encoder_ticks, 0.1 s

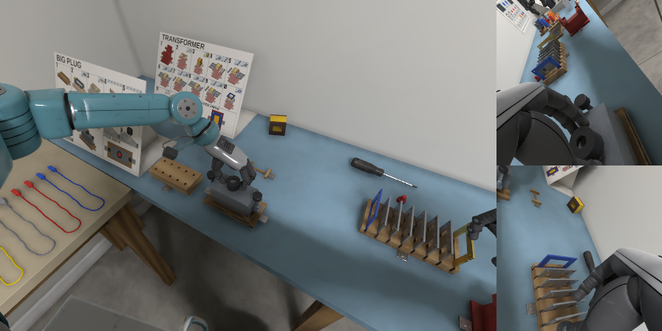R joints 78 94 -83 130 80 -46 9, 380 -337 192, 1 0 -100, 87 50 1, 18, tips 15 24 124, 15 70 125, 7 43 74. L joints 86 45 -100 91 115 -50 -57, 463 155 107, -1 1 -100, -2 100 1, 40, tips 15 -19 124, 25 -75 125, 7 -75 125. Torso joints 382. Base. Head 15 48. Camera 120 21 577, 65 17 -74, 26 -97 0
2940,3115,1108,3525,2956,1527,2150,18,15,24,124,15,70,125,7,43,74,3022,2564,913,3087,3352,1479,1403,40,15,-19,124,25,-75,125,7,-75,125,382,0,0,2048,2219,2594

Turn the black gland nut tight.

2940,3114,1108,3524,2954,1528,2150,18,15,24,124,15,69,125,7,43,74,3094,2601,801,3197,3198,1646,1744,41,15,-19,124,25,-75,125,6,-75,125,383,0,0,2048,2219,2594
